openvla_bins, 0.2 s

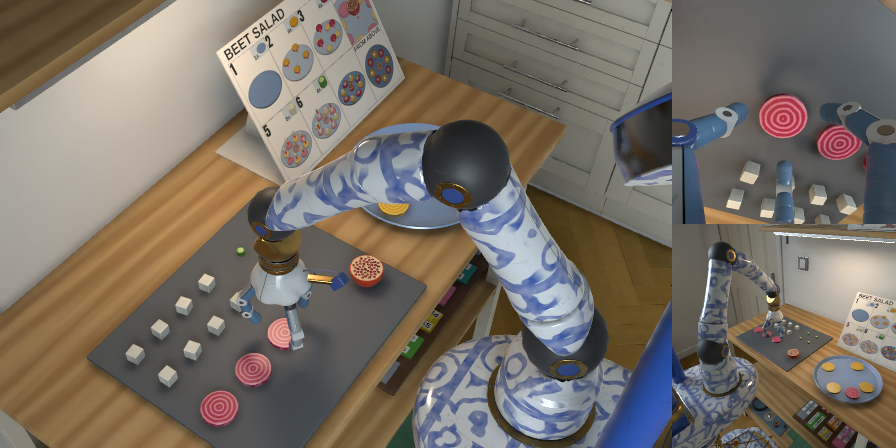R -83 153 1295, 1 67 75, -61 59 -52, 75, tips 0 -46 146, 39 23 146, -39 23 146. Base. Camera 1127, 0 -66 -75

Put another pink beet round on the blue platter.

127 139 142 128 128 128 105 128 137 129 121 123 129 135 124 129 128 128 128
